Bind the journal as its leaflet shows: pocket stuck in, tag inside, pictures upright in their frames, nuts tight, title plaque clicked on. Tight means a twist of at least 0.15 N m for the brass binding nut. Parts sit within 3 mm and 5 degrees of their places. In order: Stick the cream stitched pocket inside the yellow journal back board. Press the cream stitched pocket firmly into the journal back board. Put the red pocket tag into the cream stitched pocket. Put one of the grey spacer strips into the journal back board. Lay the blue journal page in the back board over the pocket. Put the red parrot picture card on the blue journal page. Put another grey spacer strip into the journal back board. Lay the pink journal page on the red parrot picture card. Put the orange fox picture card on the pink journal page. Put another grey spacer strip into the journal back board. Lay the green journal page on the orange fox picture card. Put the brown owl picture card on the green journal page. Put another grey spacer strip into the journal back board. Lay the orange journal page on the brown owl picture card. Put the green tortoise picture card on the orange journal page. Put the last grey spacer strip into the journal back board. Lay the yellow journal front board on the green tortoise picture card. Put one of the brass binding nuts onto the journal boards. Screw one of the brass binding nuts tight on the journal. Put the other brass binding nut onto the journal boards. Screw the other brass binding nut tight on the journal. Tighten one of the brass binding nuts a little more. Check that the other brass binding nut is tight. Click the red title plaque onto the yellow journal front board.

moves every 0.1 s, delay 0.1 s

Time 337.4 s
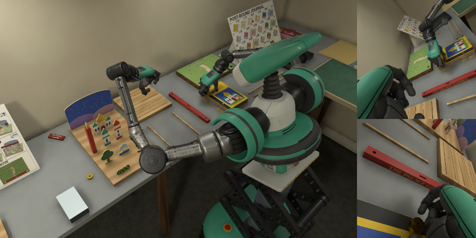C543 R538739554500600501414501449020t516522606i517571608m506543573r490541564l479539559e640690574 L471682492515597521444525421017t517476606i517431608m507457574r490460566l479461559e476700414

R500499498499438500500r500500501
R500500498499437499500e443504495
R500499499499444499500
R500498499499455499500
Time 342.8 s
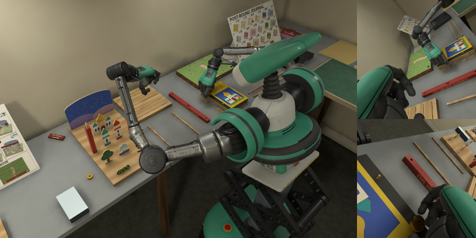C543 R538740554500600500457500410019t516523606i517571608m506543574r490541565l478539560e628691575 L471682492515597521444525421017t517476606i517431608m507457574r490460566l479461559e476700414

R500500498499453499500e456500491
R500499499500469499500
R501499500501485499500
hold
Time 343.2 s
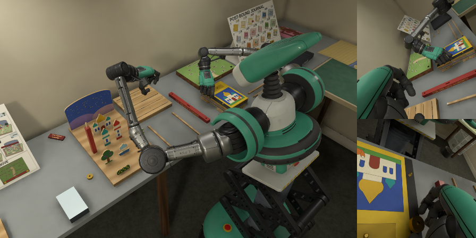C543 R538739553499600499522499402019t516523606i517571608m506543574r490541566l479539560e611691572 L471682492515597521444526421017t517476606i517431608m507457574r490460566l479461559e476700413

hold
hold
R499499500t501503500i500497500
Rt501505500i500495500
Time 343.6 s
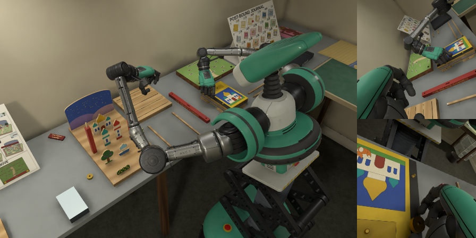C543 R538740554500600500525500403019t516523606i517571608m506543574r490541566l479539560e610691572 L471682492515597521444525421017t517476606i517431608m507457574r490460566l479461559e476700413

Ri501495500
R500500500500501500500i501495500
R500500500500508500500i500495500
R500500500500519500500t500501500i499500500
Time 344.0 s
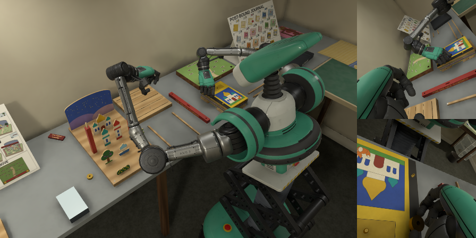C543 R538739554500600500525500403012t517528606i518566608m506543574r490541566l479539560e610691571 L471682492515597521444526421017t517476606i517431608m507457574r490460566l479461559e476700413

R500500501500537500500t500500499i500498498l500500499e533500508
R500500501500552500500t500503498i501494497m500500497r500500498l500500497
R501500501500560500500t501506497i502492496r500500497e556495506
R501499501500562501500i501493497m500500497l501500497
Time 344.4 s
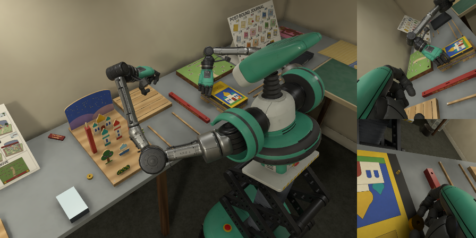C543 R538740554501600500479500402010t517528606i518564607m506543573r490541565l479539559e621691574 L471683492515597521444526421017t517476606i517431608m507457574r490460566l479461559e476700413

R501499500500559501500t501507498i501491497m500500497r500500497l501501498
R501499500500555501500m500500497r500500497l501501498e538487497
R501500499500551500500m500500497l500500498
R501500499500548500500m500500497r500500497l500500498
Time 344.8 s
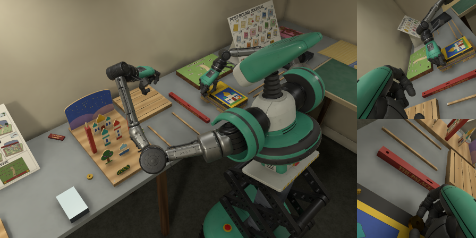C543 R538739554501600500414501448009t518529606i518563608m507544569r490541561l479540555e640688574 L471682492515597521444526421017t517476606i517431608m507457574r490460566l479461559e476700413

R501500499501547500500
R501500499501548500500m500500497r500501497l500501498e499501500
R500500499501551500500
R500500499501554500500
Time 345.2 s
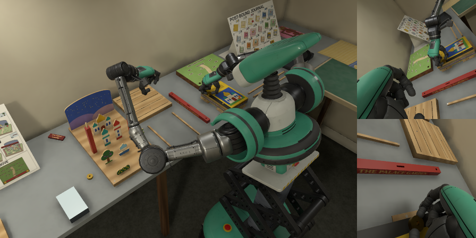C543 R538739554501600499401501512009t518529606i518563608m507544566r490541558l479540553e644684573 L471682492515597521444526421017t517476606i517431608m507457574r490460566l479461559e476700414

R500500499501558500500m500501498r499501499l500501499
R499499499501556500500
R499499499502547500500
R499499500502531499500e466496498
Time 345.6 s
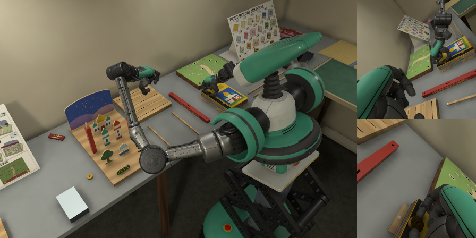C543 R539740554500600498437501578009t517529606i518563608m507544563r490542557l478542552e631685574 L471682492515597521444525421017t517476606i517431608m507457574r490460566l479461559e476700413

R499499500501515499500
R499499500
hold
hold
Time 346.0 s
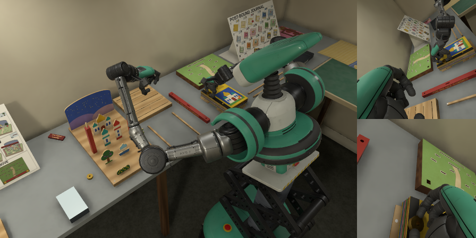C543 R539740554500600500462500592009t517529606i518563608m507545563r490542557l478542551e622684574 L471682492515597521444525421017t517476606i517431608m507457574r490460566l479461559e476700413

Rt500503498i501495498
R499498500500499500500t499500500i500499500
R499499500500493500500t500499500i500501500
R499500500500483500500t500498500i500502500
R499501500500465499500t501497500i500503500
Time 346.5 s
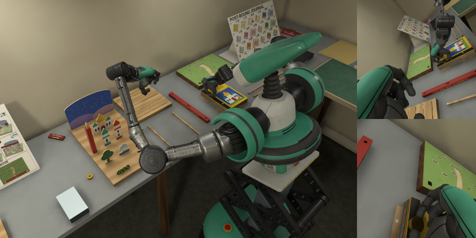C543 R538739554500600500456500590011t517528607i517564608m507545563r490542557l478542551e623684574 L471682492515597521444526421017t517476606i517431608m507457574r490460566l479461559e476700413

R500500501499449499500t500497501i499503500e547503500
R501500501499443500500t499494500i499506499m500499504r500498502l500499501
R501499500499445501500t499495499m500498507r500498506l501497503e538499496
R500500500499448501500t500498499m500498507l501498505
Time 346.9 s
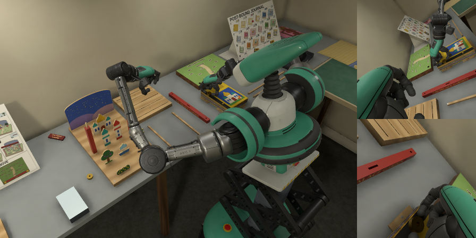C543 R538740554501600500409501542018t516523607i517569608m507544565r490541558l478541552e638685574 L471682492515597521444526421017t517476606i517431608m507457574r490460566l479461559e476700413

R499499500499451501500m500500506l500499503
R499500500499452501500m500501505r500500502l500500502
R500500500499452501500r500500502l500500502e491506502
R500500499499450501500
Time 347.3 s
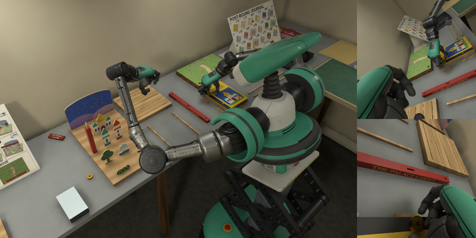C543 R538739554501600501401501484020t517522606i517571608m507543572r490540563l478539556e644686573 L471682492515597521444526421017t517476606i517431608m507457574r490460566l479461559e476700413

R499499499499447500500r500500502l500500502e470508504
R499499499498443500500r500500502
R499499499498439500500l501500502e449508500
R500500498499437499500
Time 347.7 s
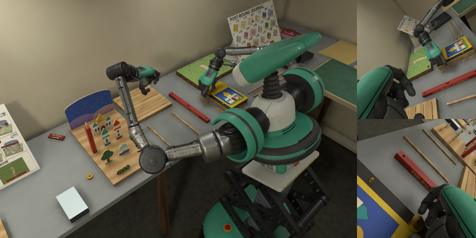C543 R538739554500600500446500416020t517522606i517571608m507543574r490540565l478539559e633690575 L471682492515597521444525421017t517476606i517431608m507457574r490460566l479461559e476700414

R500499498499441499500
R501500498499452499500e455500492
R501499499500467499500
R501499500501483499500
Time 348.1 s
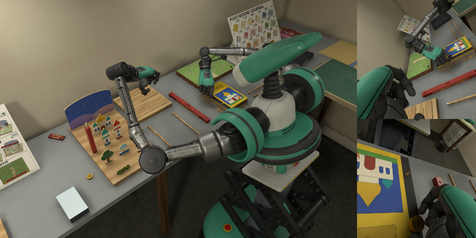C543 R538740554499600499517499401020t517522606i517571608m507543574r490540566l479539560e613692572 L471683492515597521444525421017t517476606i517431608m507457574r490460566l479461559e476700413

hold
hold
hold
R500499499t500502500i500498500
Rt501505500i501492500
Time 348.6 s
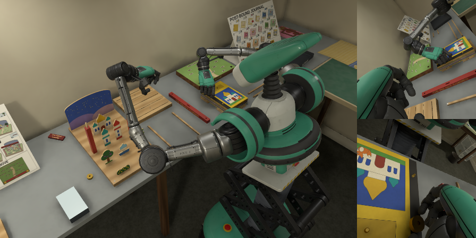C543 R538739554500600500526500403020t517522606i517571608m507543574r490540566l479539560e609691571 L471682492515597521444525421017t517476606i517431608m507457574r490460566l479461559e476700413

Ri501495500
R501500500500502500500i501495500
R500501500500509500500t500502500i500496500
R500501500500519500500i500496500
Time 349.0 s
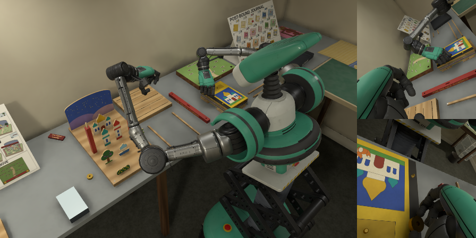C543 R538739554500600500526500403013t517527606i518566608m507543574r490540566l479539560e610691572 L471682492515597521444526421017t517476606i517431608m507457574r490460566l479461559e476700413

R500500500500536500500t500498500i500499500e533500507
R500500501500552500500t500501499i501497498m500500499r500500499l500500499
R501500501500561500500t500506498i501494497m500500497r500500497l500500497e556495506
R501500501500562501500t500508497i501492496
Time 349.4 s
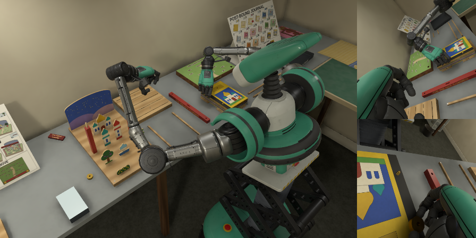C543 R538740554501600500479500402012t517526606i518564608m507543574r490540566l479539560e621691574 L471682492515597521444526421017t517476606i517431608m507457574r490460566l479461559e476700413

R501499501501558501500t501506498m500500497r500500497l501500497
R501499501501555501500t501507498i501491497m500500497r500500497l501501498e538486496
R501499501500551501500m500500497l501501498
R501499501500549501500t501507497m500500497r500500497l500500498
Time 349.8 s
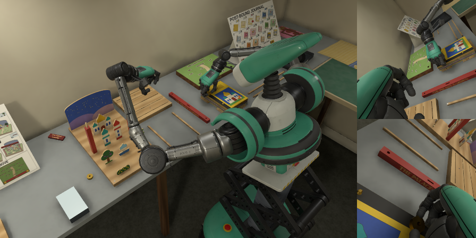C543 R538740554501600500414501448009t517529606i518563607m507544570r490540562l479540556e640687574 L471682492515597521444526421017t517476606i517431608m507457574r490460566l479461559e476700413

R501500501500547500500i502491496m500500497l500500498
R500500500501548500500m500500497r500501497l500500498e499501501
R500500500501550500500
R500500500501555500500m500501497r500501498l500501498
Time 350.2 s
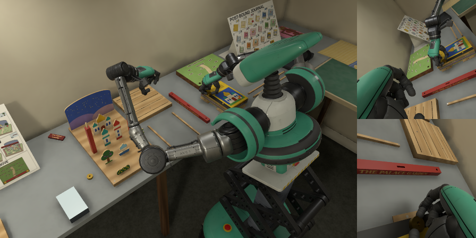C543 R538740554501600499401501512009t518529607i518563608m507544566r490540559l479540553e644684573 L471682492515597521444526421017t517476606i517431608m507457574r490460566l479461559e476700413

R500499500501559500500
R500499499502556500500
R500499499502546500500r500501499l500501499e454495499
R500499500501531499500
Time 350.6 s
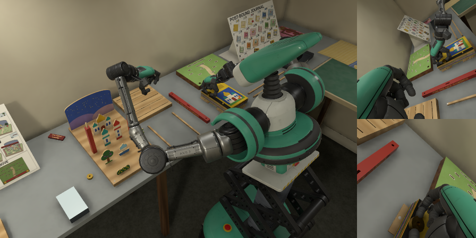C543 R539740554500600499437501578009t517529607i518563608m507545563r490541557l478541551e631684574 L471682492515597521444525421017t517476606i517431608m507457574r490460566l479461559e476700413

R500499500501515499500
Rr499502499
Rt501505497i501492496
Rt500502498i500495498
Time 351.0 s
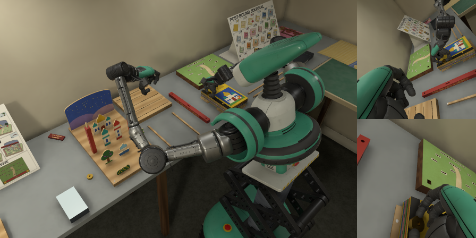C543 R539740554500600499461500592009t517529607i518563608m507545563r490542556l478542551e622684574 L471682492515597521444525421017t517476606i517431608m507457574r490460566l479461559e476700413

Rt500501499i500497499
R500498500i500499500
R500498500500499500500t500499500i501500500r500499500
R500499500500493500500i500501500
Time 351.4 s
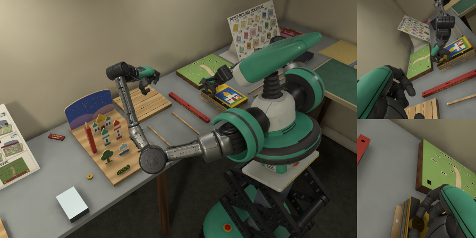C543 R539740554500600500461500592010t517529607i518563608m507545563r489543556l478542551e622683574 L471682492515597521444526421017t517476606i517431608m507457574r490460566l479461559e476700413

R500500500500484500500t500498500i500502499
R500501500499465500500t500497500i500503499
R500501501499449500500t499494500i499506499m500500502r500500501l500499501e548503500
R501500501500443500500m500499506r500500504
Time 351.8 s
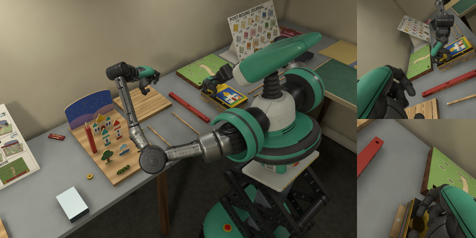C543 R538740554501600499440501580013t517527607i518566608m507545563r490542556l478542551e629684574 L471683492515597521444526421017t517476606i517431608m507457574r490460566l479461559e476700413

R501499500500445501500t499498499r500499503l501498505e538500496
R500499500499448501500m500500506r500498506l501499504
R499499500498451501500m500500506r500500504l501499506
R499500500498453501500r500500504
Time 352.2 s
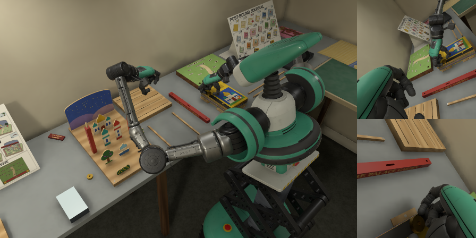C543 R538740554501600501401501516020t516523606i517571608m507544569r490541560l478540555e644685573 L471682492515597521444526421017t517476606i517431608m507457574r490460566l479461559e476700413

R499500500499452501500r500500502l501499503e491505502
R500499499499451501500r500500502l500500502
R499499499499448500500r500500502l500500501e471508504
R500499499498443500500
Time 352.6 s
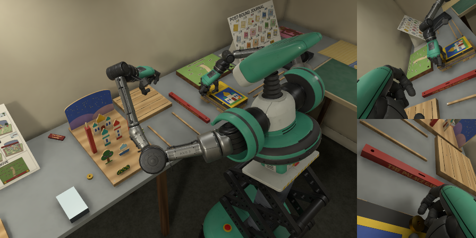C543 R538740554500600501412501452019t516523606i517571608m507544574r490541564l479539559e641687574 L471682492515597521444525421017t517476606i517431608m507457574r490460566l479461559e476700413

R499499499498438500500r500499501e449509500
R500499499499437500500
R500499498499442500500e445501493
R501501498499452499500
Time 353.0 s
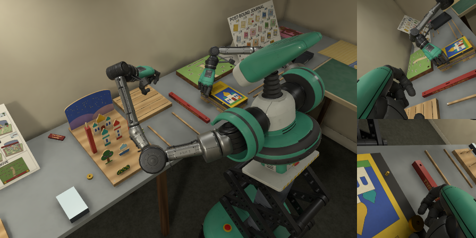C543 R538739554499600500466500406019t516523606i517571608m507544574r490540566l478539559e623691574 L471682492515597521444525421017t517476606i517431608m507457574r490460566l479461559e476699413

R500499499500467499500
R500500500501483499500
hold
hold
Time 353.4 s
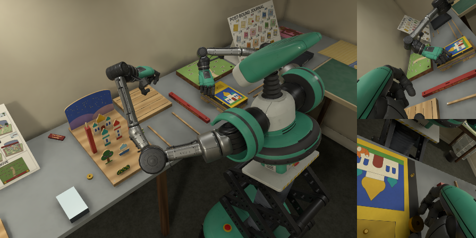C543 R538739554499600499525499403019t516523606i517571608m507544574r490540566l479539559e610691572 L471683492515597521444525421017t517476606i517431608m507457574r490460566l479461559e476700413

hold
R501499500t501502500i500498500
Rt501505500i500495500
hold
R501500500500502500500i501495500
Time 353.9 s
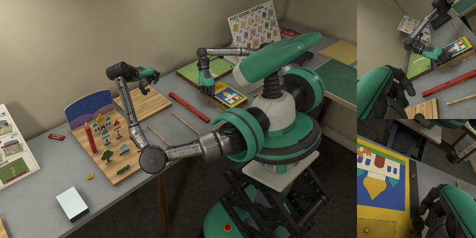C543 R538739554500600500526500403016t517525606i517569608m507544574r490540566l479539559e610691571 L471682492515597521444526421017t517476606i517431608m507457574r490460566l479461559e476700413

R501500500500509500500t500502500i500495500
R500500500500519500500i500496500
R500500501500536500500t500499500i500499500e532498507
R500500501500552500500t500501499i500497498r500500499
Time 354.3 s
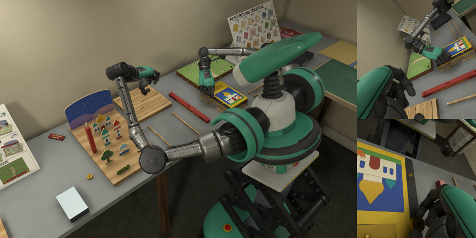C543 R538739554500600500513500401011t517528606i518564608m507544574r490540566l479539559e613692572 L471682492515597521444526421017t517476606i517431608m507457574r490460566l479461559e476700413

R501500501500560500500t500505498i501494497m500500497r500500497l501500497e555494506
R501500501500562500500t501507497i502491496
R501499502501559500500m500500497r500500497
R501500502501555501500t501507497i502490496m500500497r500500497l501500498e538487496
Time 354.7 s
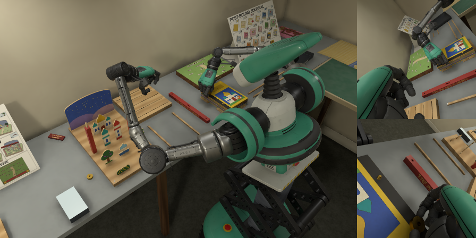C543 R538740554501600500440501420010t517529606i518564608m507544571r490540564l479539557e632689575 L471682492515597521444526421017t517476606i517431608m507457574r490460566l479461559e476700413

R501500501500551501500m500500497l501500498
R501500501500549501500i501490496m500500497r500500497l500500498
R501500501500547500500m500500497l500500498
R501500501501547500500m500500497r500501497l500500498e499500500
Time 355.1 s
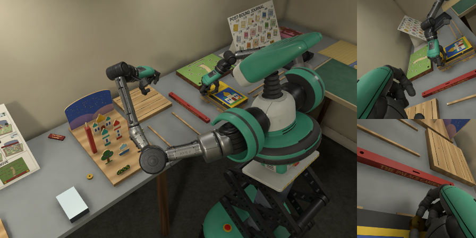C543 R538739554501600499402501480010t518529606i518564608m507544568r490540561l479539555e644684573 L471682492515597521444526421017t517476606i517431608m507457574r490460566l479461559e476700413

R500500501501549500500
R500500501501553500500m500500497r500501498l500501498
R500499501501557500500
R500499501501556500500
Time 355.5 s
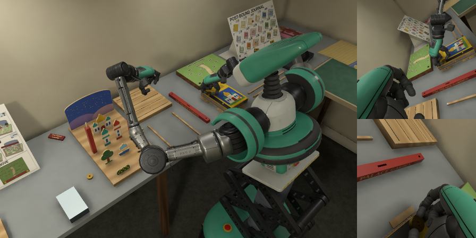C543 R539740554501600499411501546010t518529606i518564608m507544565r490541558l479540553e640684574 L471682492515597521444526421017t517476606i517431608m507457574r490460566l479461559e476700413

R500499500501547500500t499507497m500501499r500501499l500501499
R500499501501533500500e467496498
R501499501500516500500
Rr499501499l500501500
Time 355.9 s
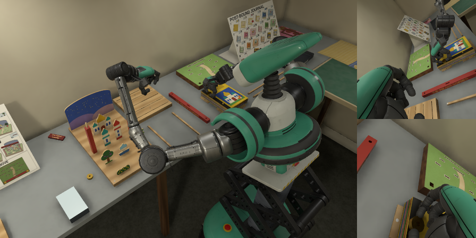C543 R539740554500600500454500589010t518529607i518564609m507544563r490541557l478541551e624683574 L471683492515597521444525421017t517476606i517431608m507457574r490460566l479461559e476700413

hold
R500500501500500499500
hold
hold
